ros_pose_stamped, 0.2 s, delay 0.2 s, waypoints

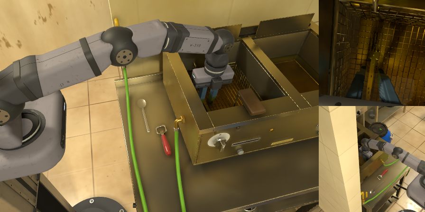R 628 101 103, -5 1 -100, 100 0 -5, 27. Camera 337 -435 774, 14 64 -75, 97 -23 -2
pose: {position: {x: 0.6276, y: 0.1012, z: 0.1031}, orientation: {x: -0.708, y: -0.706, z: 0.016, w: 0.020}}
gripper: {position: 0.0267}

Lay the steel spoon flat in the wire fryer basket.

pose: {position: {x: 0.6287, y: 0.1027, z: 0.1583}, orientation: {x: -0.706, y: -0.708, z: 0.016, w: 0.020}}
gripper: {position: 0.0327}
